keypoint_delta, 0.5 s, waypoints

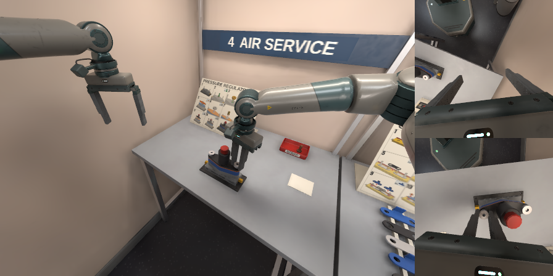R 120 449 420, 0 100 1, -64 0 77, 27. L -304 291 490, 0 100 0, -100 0 7, 128. Base. Camera 1403, 0 60 80, 100 0 0

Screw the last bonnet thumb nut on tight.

R501502500448499506549500495 L500500500500500500500500500 B500500500
